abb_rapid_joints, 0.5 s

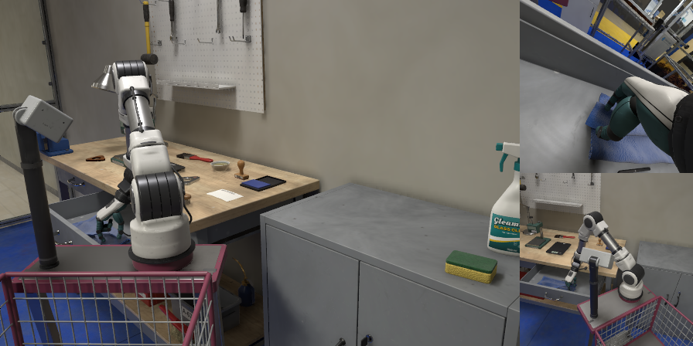R joints -25 43 0 120 -110 -40 27, 633 193 38, 0 0 -100, -41 91 0, 22, tips 15 21 124, 15 73 126, 7 43 74, -10 41 66. Camera -821 -439 684, 96 6 -28, 6 -100 -3
MoveAbsJ [-25.0,43.0,-0.1,120.3,-110.2,-39.8,26.5], vmax, fine, tool0;
g_MoveTo 22.2;
Set_thumb [15.2,20.7,124.1];
Set_index [15.1,72.8,125.6];
Set_middle [6.6,43.0,74.4];
Set_ring [-10.0,40.6,65.8];

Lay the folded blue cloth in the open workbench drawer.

MoveAbsJ [-28.2,36.5,-0.6,123.2,-102.4,-33.6,37.0], vmax, fine, tool0;
g_MoveTo 21.2;
Set_thumb [15.2,21.4,124.1];
Set_index [15.0,71.5,125.5];
Set_middle [6.6,43.1,74.6];
Set_ring [-10.0,40.6,65.9];
